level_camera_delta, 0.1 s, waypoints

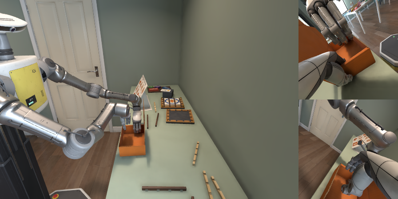R -187 624 1011, 0 99 11, -1 -11 99, 48, tips 13 19 134, 25 82 135, 6 83 136, -11 84 131. L -120 716 1095, 0 100 0, -9 0 100, 9, tips 18 -49 133, 24 -73 135, 6 -75 135, -11 -76 131. Base. Camera 1524, -1 39 92, 100 2 0

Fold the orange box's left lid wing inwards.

R531509413494505500499t500500500i500500500m500500500r500500500 L500500499500499501499t500499499i500501499m500500500r500501499 B500499500
